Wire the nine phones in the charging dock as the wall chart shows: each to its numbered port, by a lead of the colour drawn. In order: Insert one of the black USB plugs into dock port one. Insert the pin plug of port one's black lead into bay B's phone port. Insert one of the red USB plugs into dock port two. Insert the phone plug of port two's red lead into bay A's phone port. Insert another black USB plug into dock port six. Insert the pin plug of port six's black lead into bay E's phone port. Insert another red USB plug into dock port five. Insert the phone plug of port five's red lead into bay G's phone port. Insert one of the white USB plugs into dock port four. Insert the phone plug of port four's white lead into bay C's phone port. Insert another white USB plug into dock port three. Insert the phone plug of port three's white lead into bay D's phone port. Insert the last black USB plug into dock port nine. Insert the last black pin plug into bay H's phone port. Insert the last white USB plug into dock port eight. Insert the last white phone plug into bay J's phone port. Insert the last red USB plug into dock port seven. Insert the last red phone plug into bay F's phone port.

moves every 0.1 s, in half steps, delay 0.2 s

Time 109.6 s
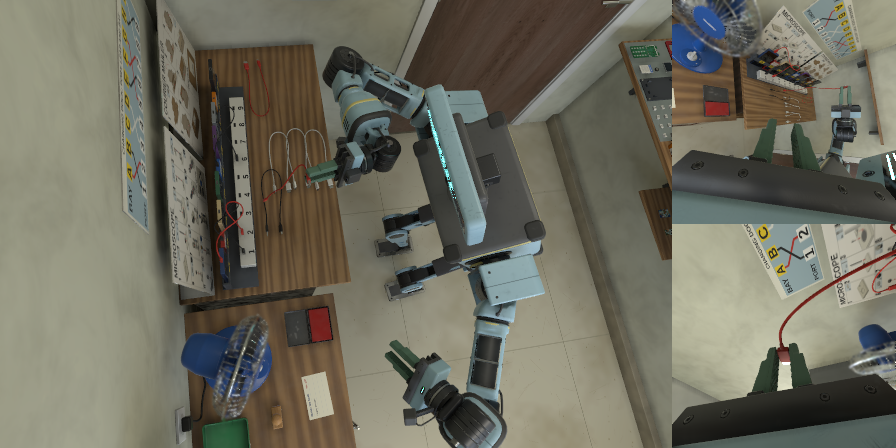C573 R512749349411480460491596473016e538778443 L560755253445554564519433572022e624794213

hold
hold
hold
hold
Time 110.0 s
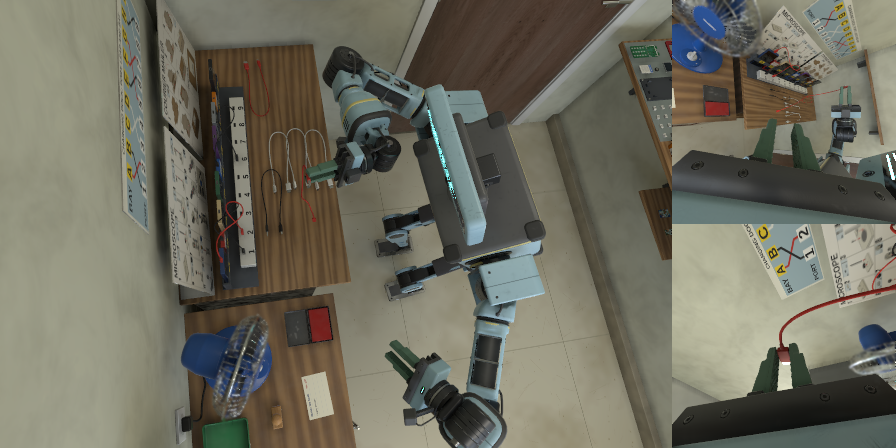C573 R512749350411480460491596473016e538778443 L560755253445554564519433572022e624794213

hold
hold
hold
hold
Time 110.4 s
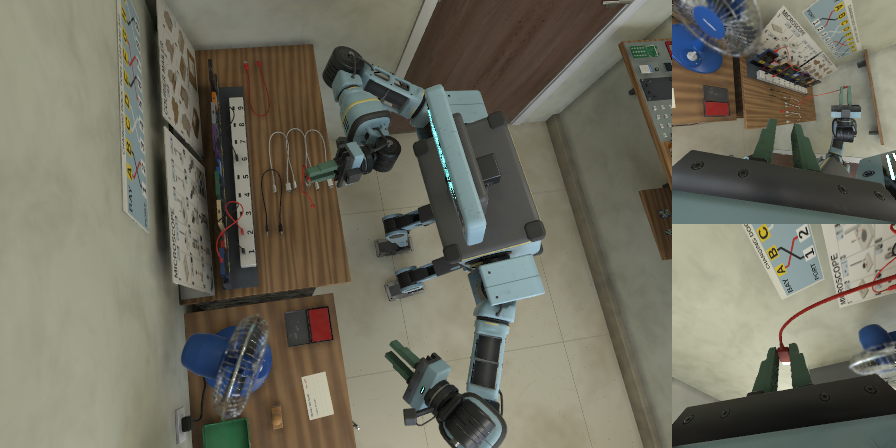C573 R512749350411480460491596473016e538778443 L560755253445554564519433572022e624794213

hold
R496524503512502502500
R490552506525506504500
R485574512536506505500
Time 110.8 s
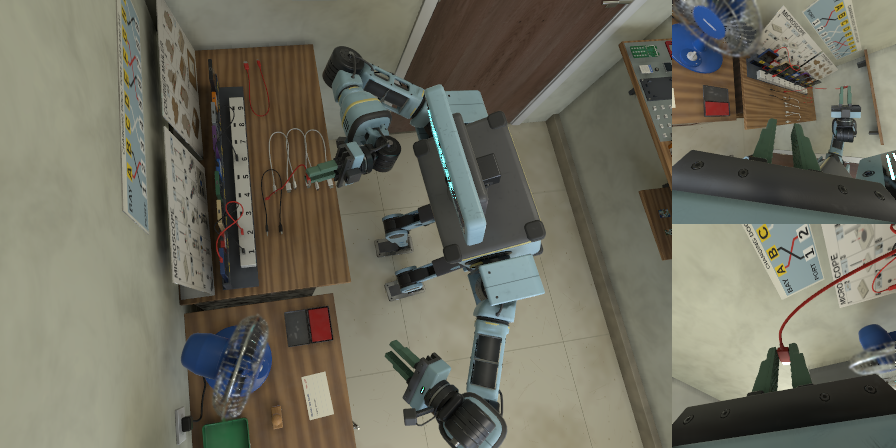C573 R512751350410481460490597476016e538778443 L560755253445554564519433572022e624794213

R482586518542508506500e509510530
R477592522550508508500
R472594528554506508500
R463594537559504508500
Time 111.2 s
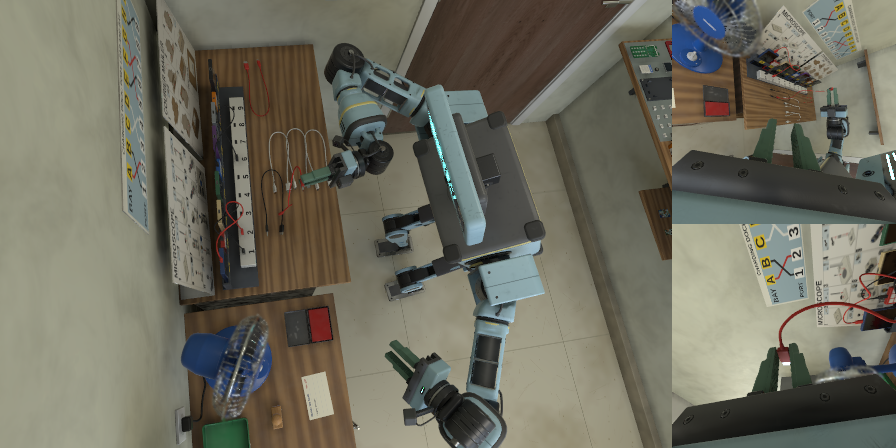C573 R508769353409489460485599507016e539781449 L560755253445554564519433572022e624794213

R456590545563502508500e529506558
R450588553568502508500e533500562
R447586558570500509500e535500559
R446586560570498509500e534502552
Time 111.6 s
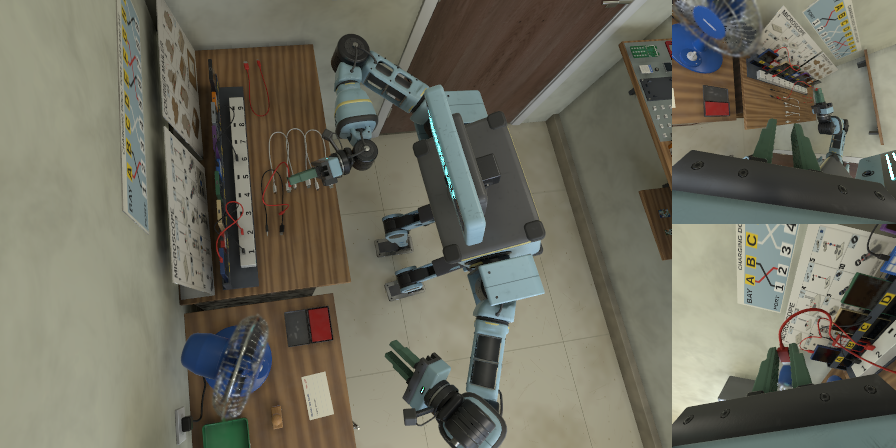C573 R499788363408502461480583552016e545783461 L560755253445554564519433572022e623794213

R445586562570496509500e532502543
R443590563571492507500e530500538
R443590563571488507500
R441590562569488506500
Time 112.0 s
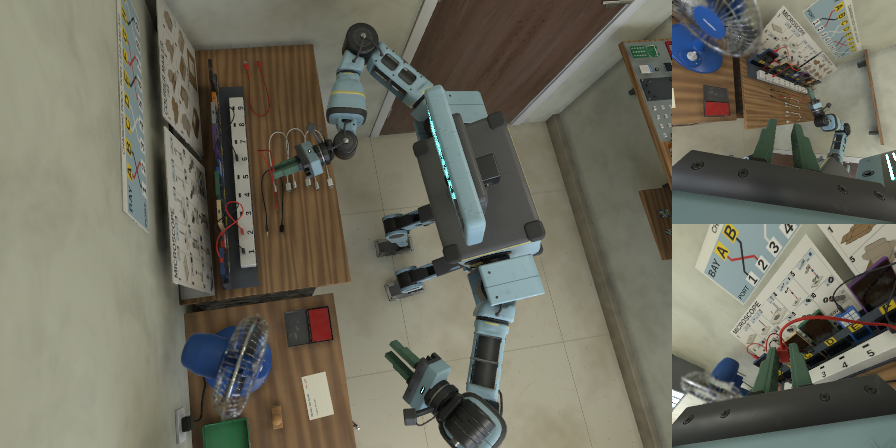C573 R488807376409517463474545585016e552784471 L560755253445554564519433572022e623794213

R437588555563490505500
R432578535543492504500
R430566513524494501500
R435558500
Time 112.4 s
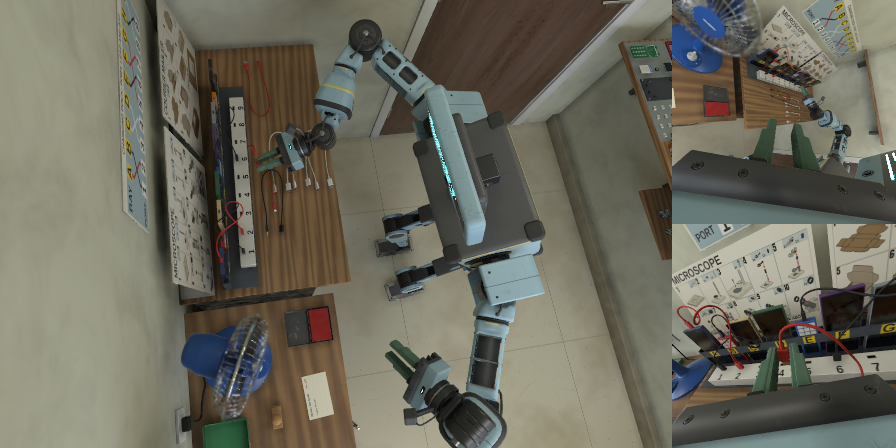C573 R474825387411530466466504594016e553785472 L560754253445554564519433572022e623794213

R446550495
R466544496e480520474
R484538496
R495522497
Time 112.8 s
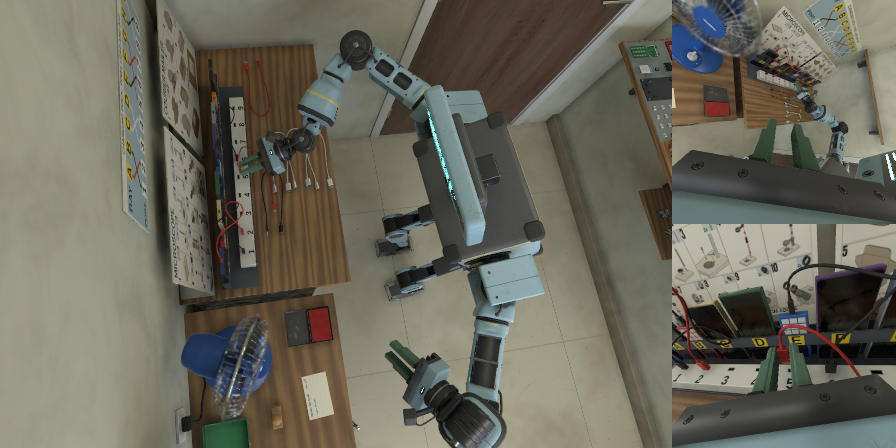C573 R462837387411532467465500594016e548789466 L560755253445554564519433572022e624794213

hold
R500498500
hold
hold
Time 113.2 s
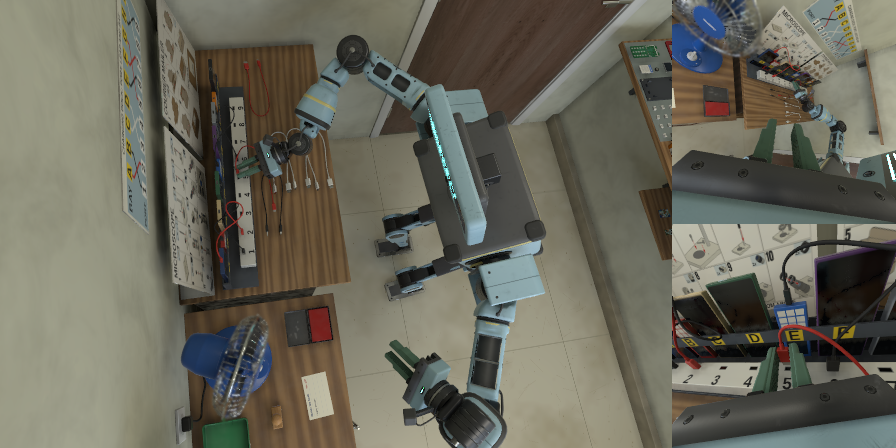C573 R462840387411531467465500594016e547791465 L560755253445554564519433572022e624794213

R500500500502500501500
hold
hold
R500508500498502504500
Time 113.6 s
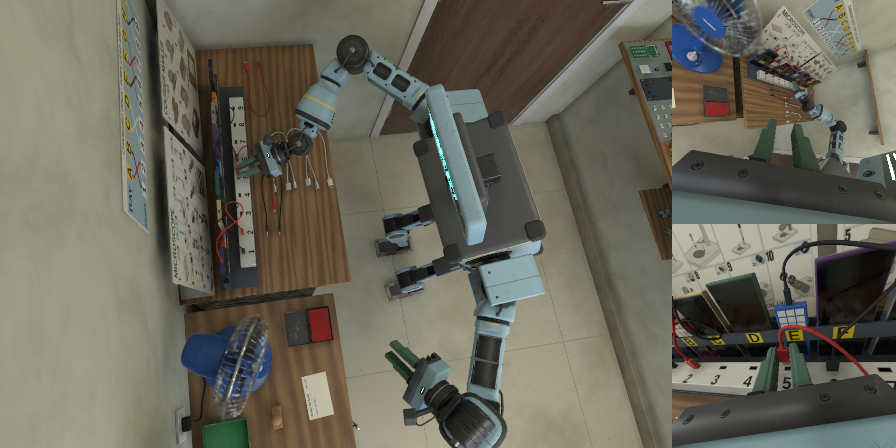C573 R462840387411531467465500594016e547791465 L560755253445554564519433572022e624794213

R500516500497504505500
R500518500497502505500
R498510499
R500508500
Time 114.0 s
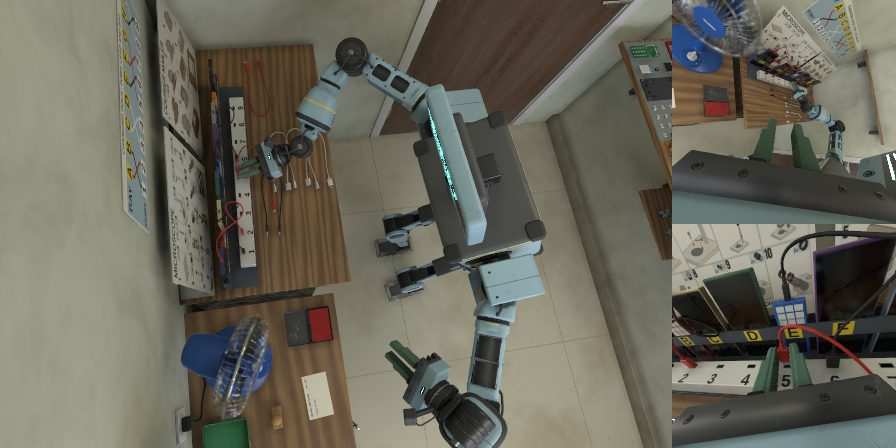C573 R462842387410528468467500594016e547794465 L560755253445554564519433572022e624794213

R500508500
R500510500
R500512500
hold
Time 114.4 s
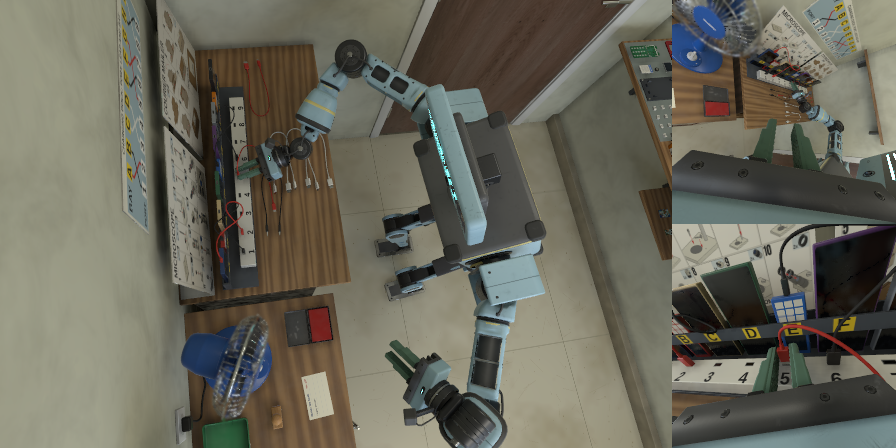C573 R462844387409527468466500594015e547795464 L560754253445554564519433572022e624794213

R497510501
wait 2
R497514501501524498500
R497520501501544498500
R497526501502534496500
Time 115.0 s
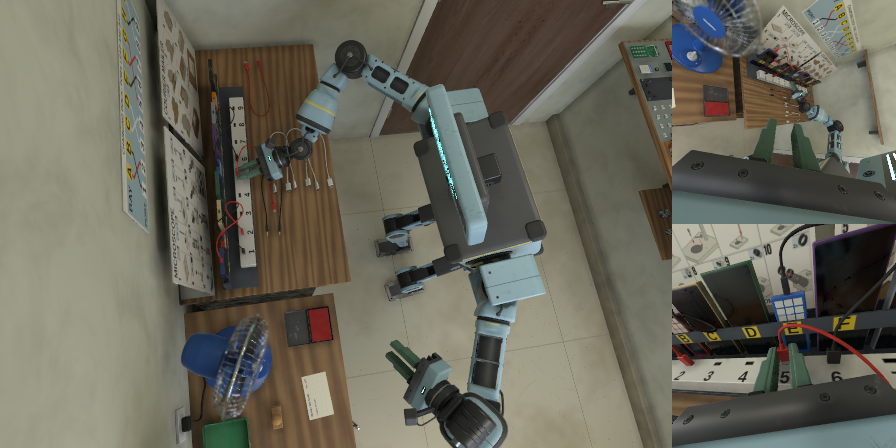C573 R462844387409527469468500595015e545796462 L560754253445554564519433572022e624794213

R497528501
hold
hold
R497522501
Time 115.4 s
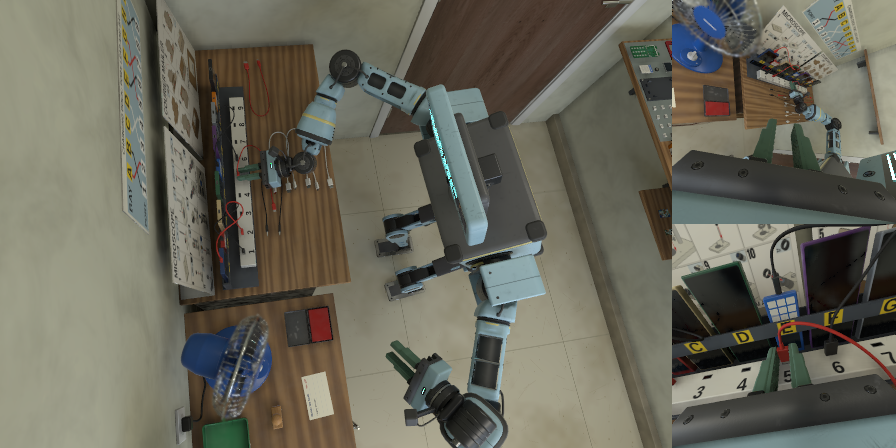C573 R462845387404525488487500599015e542798457 L561754253445554564519433572022e624794213

R497518501
R497514501
R497510501e498492499
Re497494496
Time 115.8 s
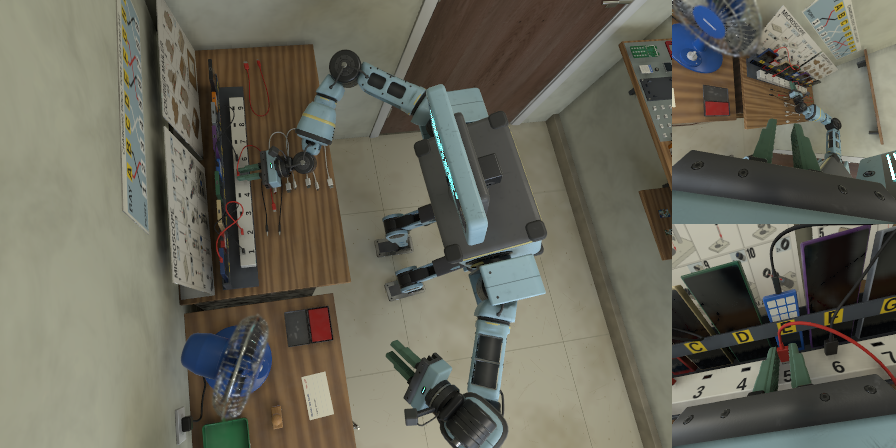C573 R462845387404526488487500599015e542797457 L561754253445554564519433572022e624794213

hold
hold
hold
R499514502
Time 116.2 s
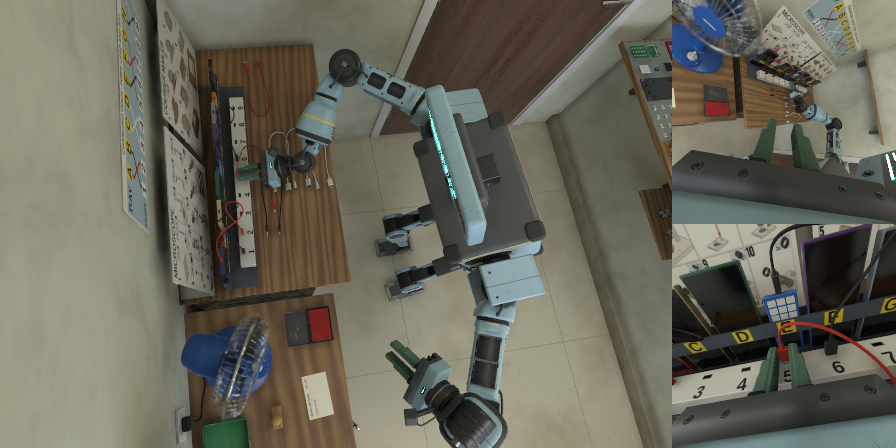C573 R462845387405527488487500599015e542796457 L560754253445554564519433572022e624794213

R499518502
R499522502499494497500
R499526502500486496500
R497526501
R499520502502498496500
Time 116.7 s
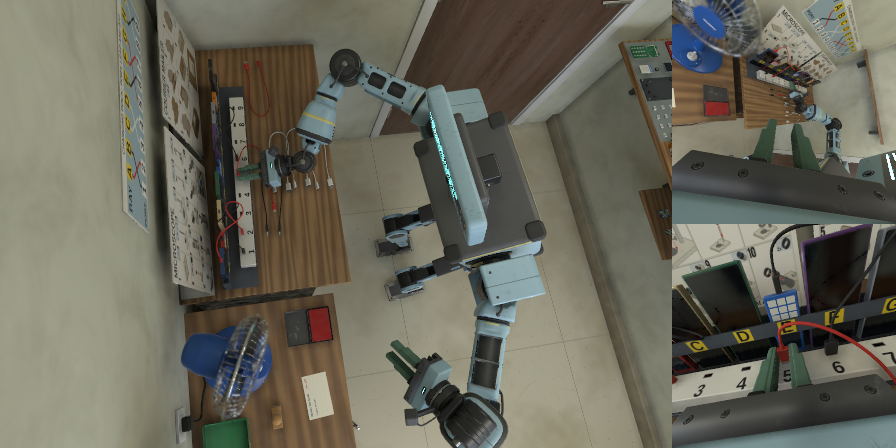C573 R462846387405526482481500598015e543797459 L560754253445554564519433572022e624794213

R497520501502514496500
R497520501500526496500
R497520501501522494500
hold
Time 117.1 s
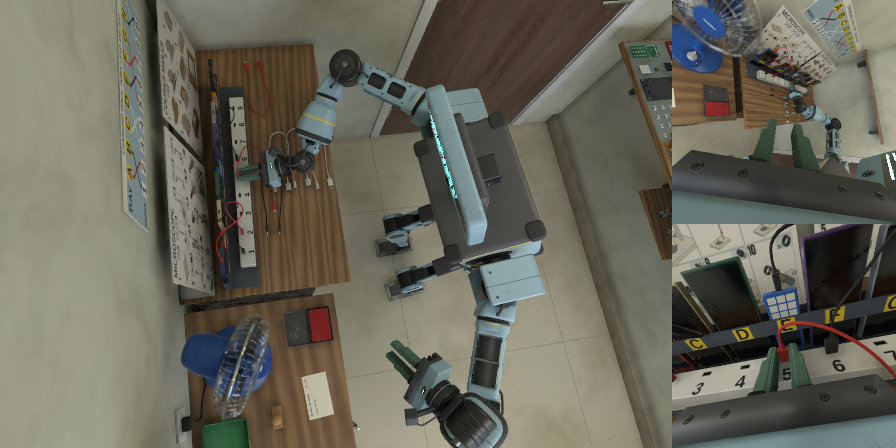C573 R462846387404526491491500600015e541798456 L561754253445554564519433572022e624794213

R498522499500494496500
R500522500500486496500
R499518502501488494500
R497512501
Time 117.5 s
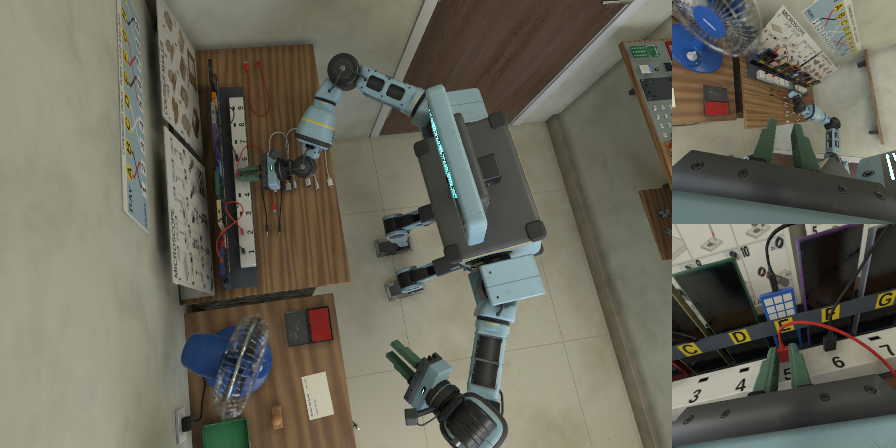C573 R462846387404526490490500599015e542798456 L561754253445554564519433572022e624794213

R498506499
R498502499
hold
R500500500500500500500
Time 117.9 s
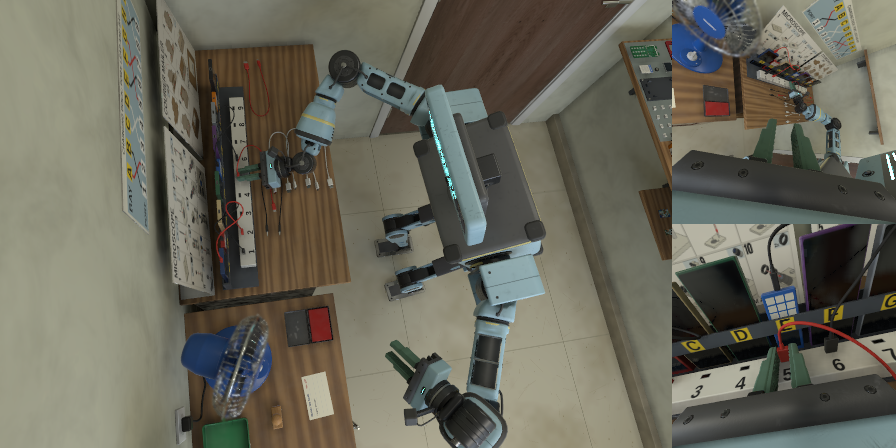C573 R461846387405528488488500599015e542797457 L560755253445554564519433572022e624794213

hold
hold
R500500500500500500512
hold
hold
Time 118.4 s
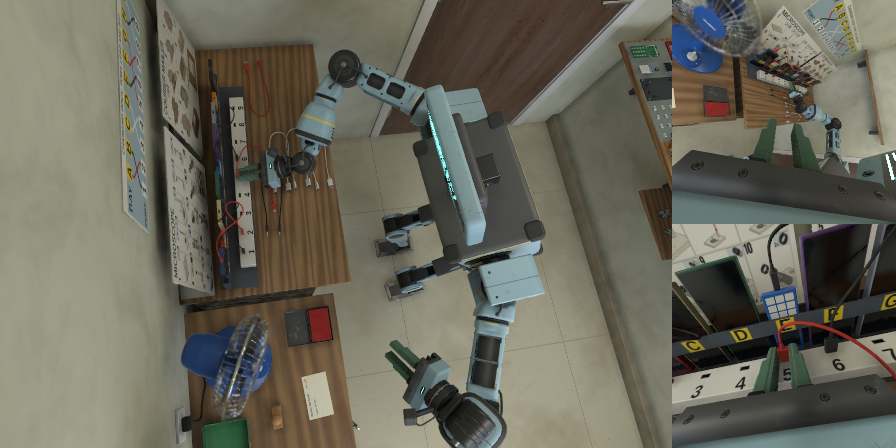C573 R461846387405528488488500599023e542797457 L560754253445554564519433572022e624794213

hold
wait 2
R512496502e501492503
R537490506e509488518
R567480510e517490529
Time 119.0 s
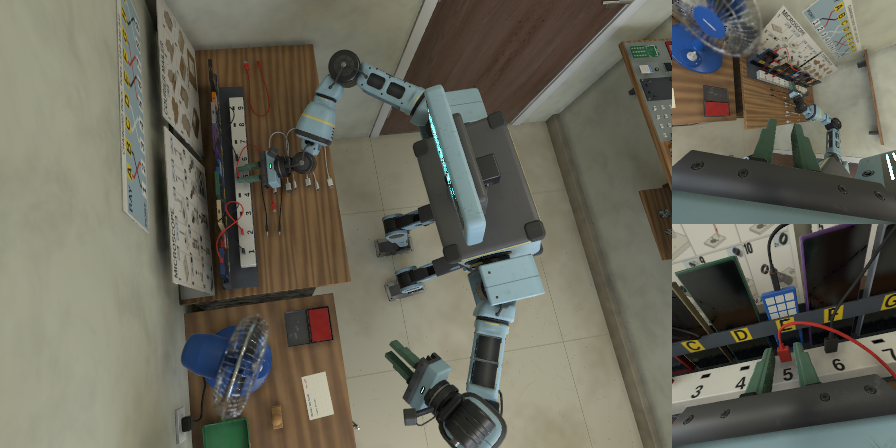C573 R462845387405528488488500599027e542796457 L560755253445554564519433572022e624794213

R588474512499502497500e522488536
R590470509494512486500e513482518
R576472501489528469500e496476491
R551478493485540456500e479468462
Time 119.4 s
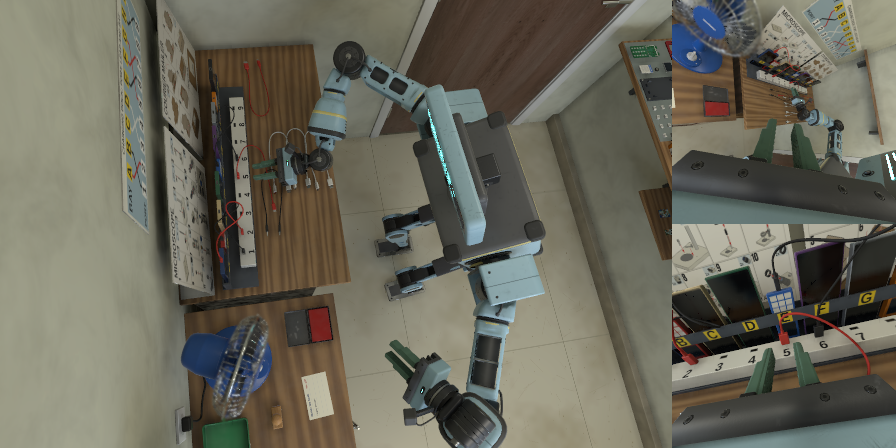C573 R479840389406532491491503600027e546793463 L560754253445554564519433572022e624794213

R526488484481548450500
R511492479478550448500
R506492476476550447500
R507490474471546447500
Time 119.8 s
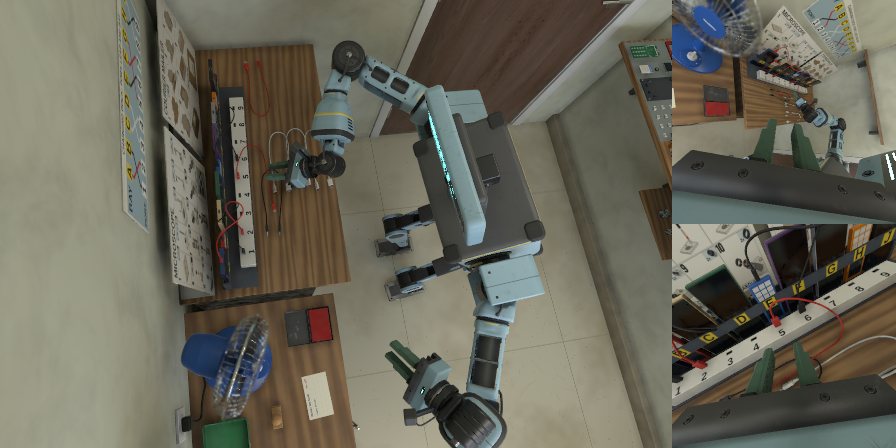C573 R486837386423562512526514595027e541788454 L560755253445554564519433572022e623794213

R508490471468546449500
R511490470464546452500
R509490469463544454500
R508488468461542453500
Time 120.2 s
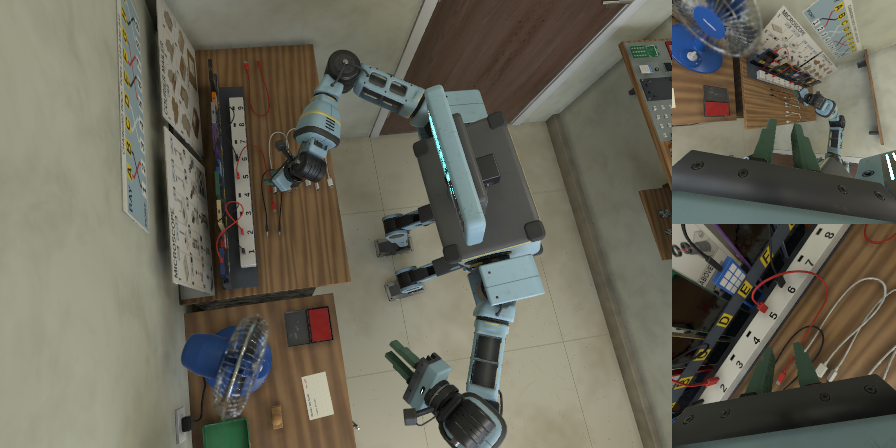C573 R488835380457589515563518576027e537787445 L560755253445554564519433572022e623794213

R509486466459540454500e496508487
R507486465455538456500e496512491
R508490463455536456500e500522500
R506512467459532461500
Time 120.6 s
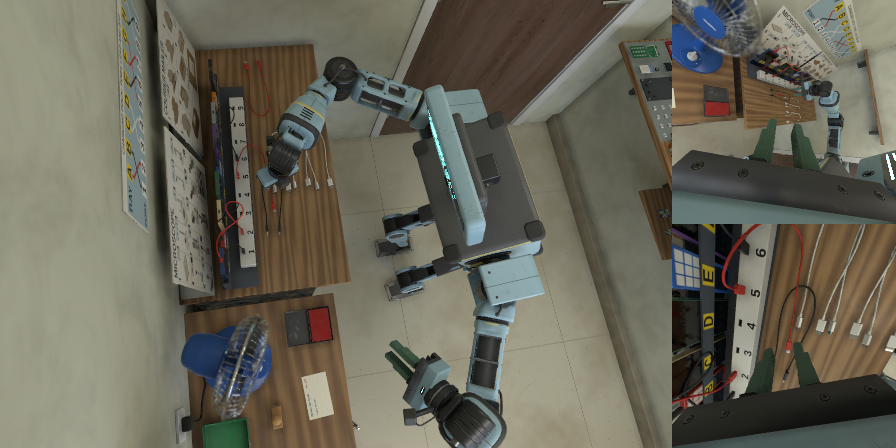C573 R490832372494599488589510544027e536789442 L560755253445554564519433572022e624794213

R503544472468526470500
R503570481480516483500
R504574488490506493500
R503566495496502498500
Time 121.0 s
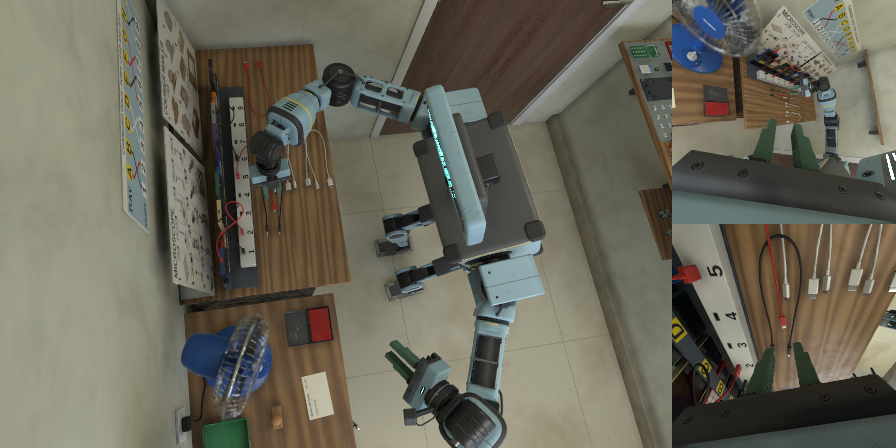C573 R491840367509595469596501528027e536798442 L560755253445554564519433572022e624794213

R500558496
R499542497
R501518498e500502500
hold
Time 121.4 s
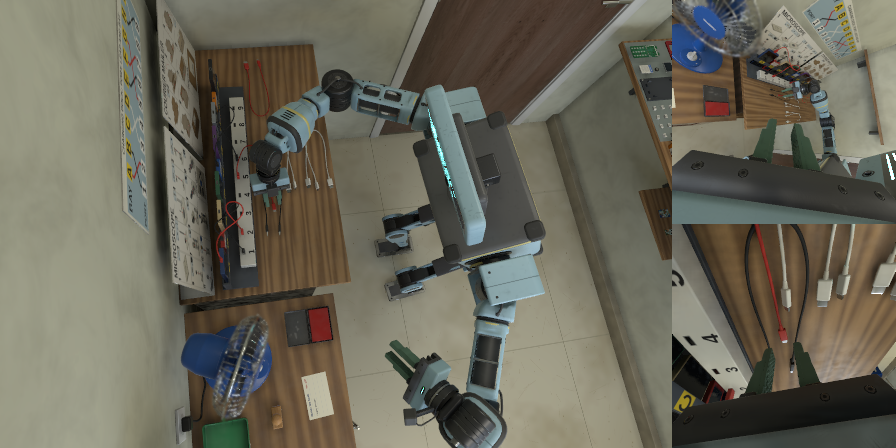C573 R491852366509594467596500528027e536804442 L560755253445554564519433572022e624794213

hold
hold
R500514504506504501500
R500528509512506502500
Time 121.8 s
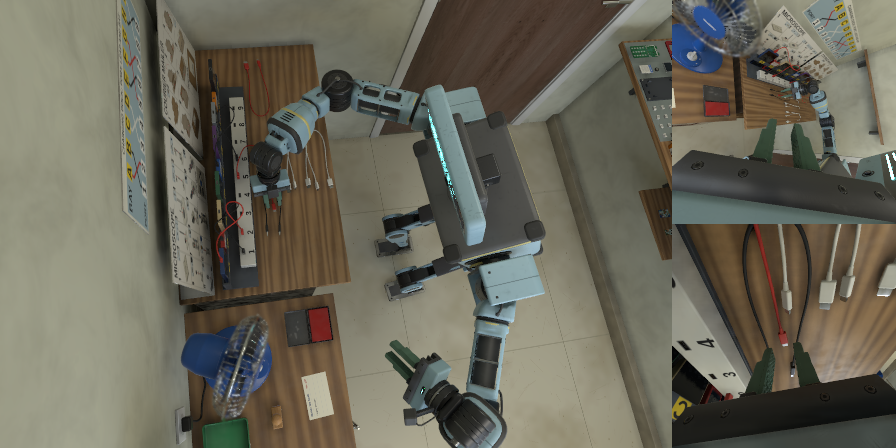C573 R491852366509594467596500528027e536804442 L560755253445554564519433572022e624794213

R501530507510504503500
R500526504
R499520502502500501500
R500514500
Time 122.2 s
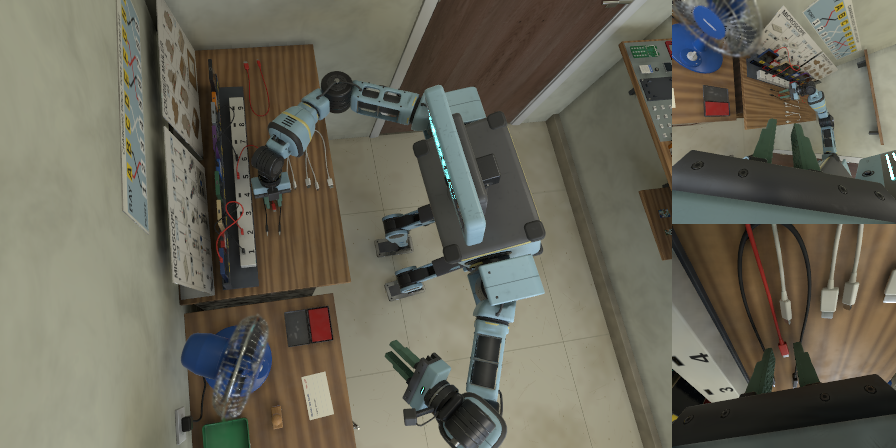C573 R491858367507596473597500525027e536805441 L560755253445554564519433572022e624794213

hold
hold
hold
hold
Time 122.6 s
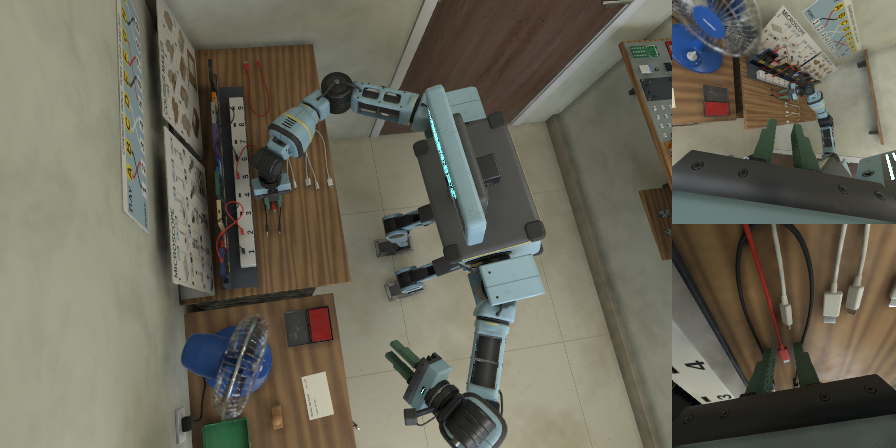C573 R491859367507596473597500525027e536806441 L560755253445554564519433572022e624794213

hold
hold
R500504500500500500473
R499502502
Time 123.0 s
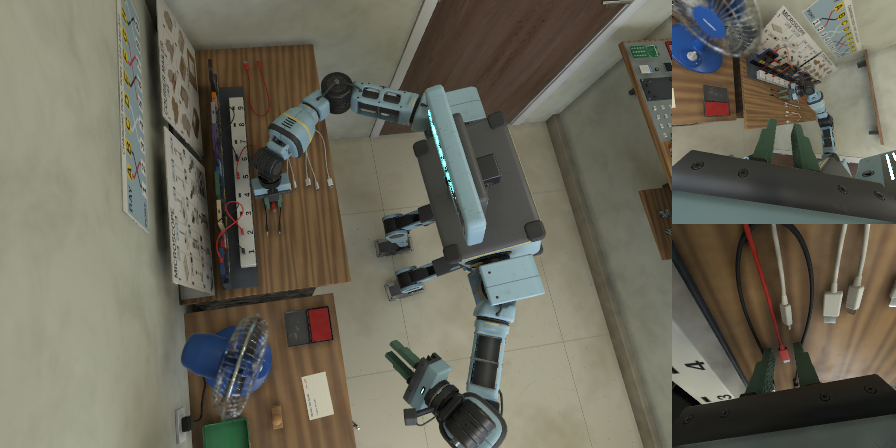C573 R491859367507596473597500525027e536806441 L560755253445554564519433572022e624794213

hold
R502500501
hold
hold
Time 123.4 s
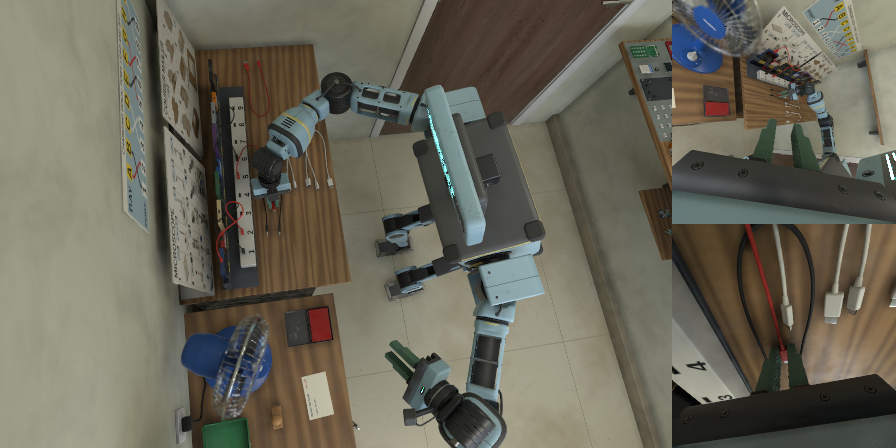C573 R491859367507596473597500525011e536806441 L560755253445554564519433572022e624794213

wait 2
R500476500
R496448503501500503500
R489420517502494514500e500456518
R481410533504486527500e507446535
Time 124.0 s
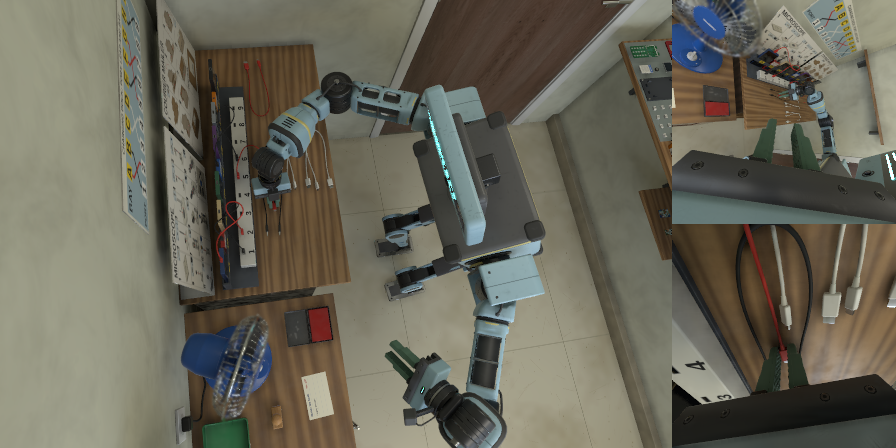C573 R491855367507596473597500525011e536803442 L560755253445554564519433572022e623794213

R468416553507476542500
R459430571508468554500
R454440575511466557500
R453440577516466560500
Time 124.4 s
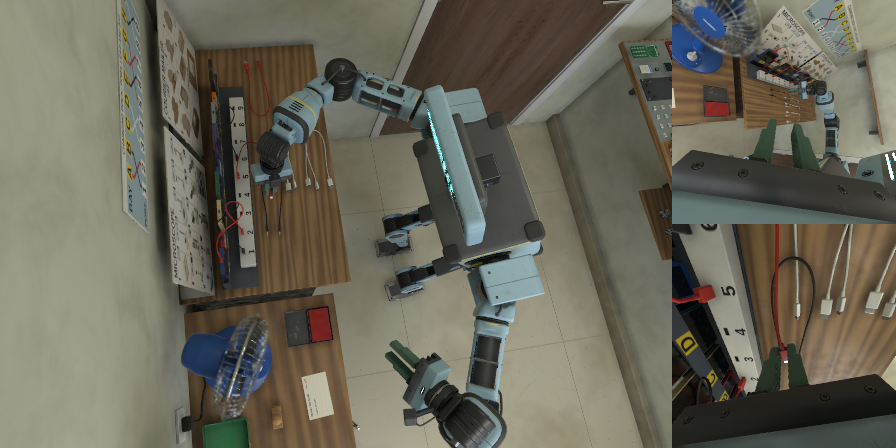C573 R486838376487596477590521538011e540794452 L560755253445554564519433572022e623794213

R455442574521466558500
R457442574524466558500
R458444573528468555500
R458442573532468555500e544486554
